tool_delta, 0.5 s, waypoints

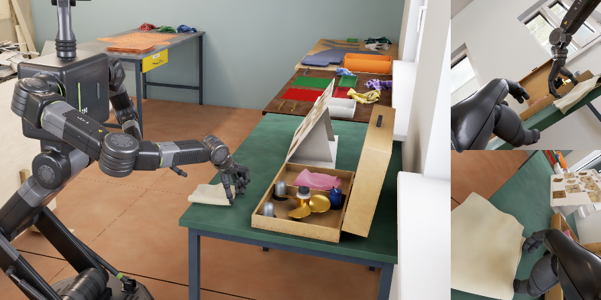R 48 738 1506, 22 97 -9, 39 0 92, 60, tips 15 9 124, 24 84 125, 6 84 125, -10 40 66, -21 39 59. L -120 716 1690, 80 47 -37, -43 88 19, 60, tips 15 -9 124, 24 -84 125, 6 -84 125, -10 -40 66, -21 -40 59. Base. Camera 1556, 1 36 93, 100 -2 0

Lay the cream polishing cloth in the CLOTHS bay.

R500500500500500500499t500500500i500500500m500500500r500500500l500500500 L597499564501495498499t500499500i500500500m500500500r500500499l500500499
